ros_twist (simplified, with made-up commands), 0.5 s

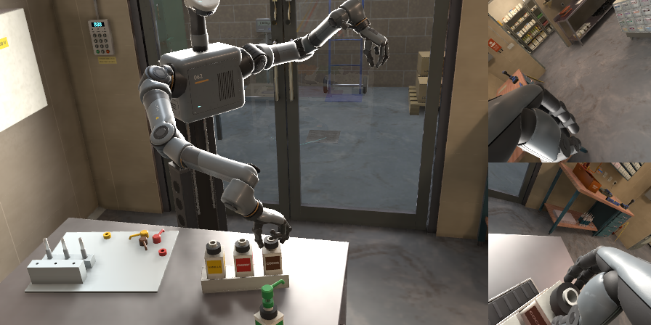R 682 -184 1030, -1 0 -100, 18 98 0, 49, tips 17 14 124, 27 80 125, 6 79 124, -13 40 67. L 426 537 1380, 0 0 -100, -90 -44 0, 5, tips 17 -36 124, 24 -57 125, 6 -57 125, -13 -40 67. Base. Camera 1709 -929 1906, -75 49 -43, 57 82 -7

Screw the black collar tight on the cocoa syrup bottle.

right_twist: {linear: {x: -0.003, y: -0.001, z: 0.000}, angular: {x: 0.00, y: 0.00, z: -0.03}}
right_gripper: {position: 0.037}
right_thumb: {thumb_x: 0.000, thumb_y: 0.012, thumb_z: 0.000}
right_index: {index_x: -0.002, index_y: -0.017, index_z: 0.000}
right_middle: {middle_x: 0.000, middle_y: -0.012, middle_z: 0.000}
right_ring: {ring_x: 0.000, ring_y: 0.000, ring_z: 0.000}
left_twist: {linear: {x: 0.000, y: 0.000, z: 0.000}, angular: {x: 0.00, y: 0.00, z: 0.00}}
left_gripper: {position: 0.005}
left_thumb: {thumb_x: 0.000, thumb_y: 0.000, thumb_z: 0.000}
left_index: {index_x: 0.000, index_y: 0.000, index_z: 0.000}
left_middle: {middle_x: 0.000, middle_y: 0.000, middle_z: 0.000}
left_ring: {ring_x: 0.000, ring_y: 0.000, ring_z: 0.000}
cmd_vel: {linear: {x: 0.000, y: 0.000}, angular: {z: 0.000}}
